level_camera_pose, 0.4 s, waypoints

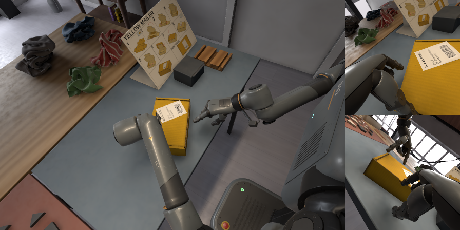R 78 721 437, -31 95 4, -94 -31 12, 32, tips 21 24 124, 29 101 125, 6 44 75, -13 40 67. L -158 702 387, 31 95 2, 51 -14 -85, 70, tips 17 13 122, 29 -104 124, 6 -44 75, -13 -40 67. Base. Camera 794, -8 83 55, 100 10 0
R520680359469595504406469512032t500500500i500500500m500500500r500500500 L461675347531595502551486415070t500500500i500500500m500500500r500500500 B500500500

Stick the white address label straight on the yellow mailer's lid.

R516685360455589506411455511032 L461678346531595503551486415070i500499500
